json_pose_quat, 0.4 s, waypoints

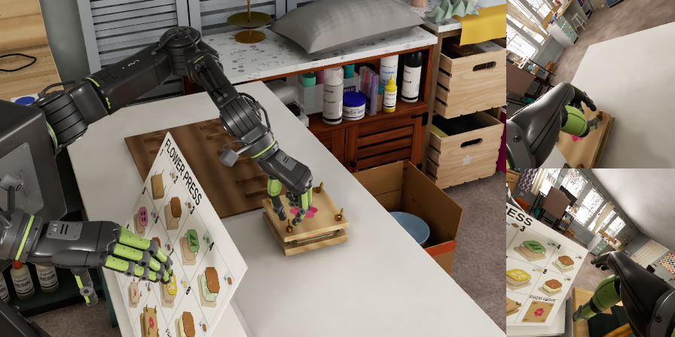R 451 -117 267, 36 21 -91, 78 46 42, 96, tips 15 -12 123, 21 106 124, 4 107 125, -13 107 122, -28 105 102. L 498 324 88, 0 -1 -100, -100 -7 0, 5, tips 15 -32 124, 21 -61 125, 7 -44 74, -10 -40 66, -21 -39 59. Base. Camera 918 -630 870, -39 75 -54, 90 44 -4
{"right": {"position": [0.451, -0.117, 0.267], "rotation": [0.108, 0.484, 0.848, 0.188], "gripper": 0.096, "thumb": [0.015, -0.012, 0.123], "index": [0.021, 0.106, 0.124], "middle": [0.004, 0.107, 0.125], "ring": [-0.013, 0.107, 0.122], "little": [-0.028, 0.105, 0.102]}, "left": {"position": [0.498, 0.324, 0.088], "rotation": [0.003, 0.731, -0.683, 0.001], "gripper": 0.005, "thumb": [0.015, -0.032, 0.124], "index": [0.021, -0.061, 0.125], "middle": [0.007, -0.044, 0.074], "ring": [-0.010, -0.040, 0.066], "little": [-0.021, -0.039, 0.059]}, "base": [0.000, 0.000, 0.000]}

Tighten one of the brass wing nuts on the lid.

{"right": {"position": [0.451, -0.118, 0.267], "rotation": [0.107, 0.484, 0.848, 0.188], "thumb": [0.014, -0.012, 0.123], "middle": [0.004, 0.106, 0.125], "little": [-0.029, 0.105, 0.102]}, "left": {"position": [0.500, 0.326, 0.075], "rotation": [0.001, 0.688, -0.726, 0.001], "ring": [-0.010, -0.040, 0.065], "little": [-0.021, -0.039, 0.060]}}
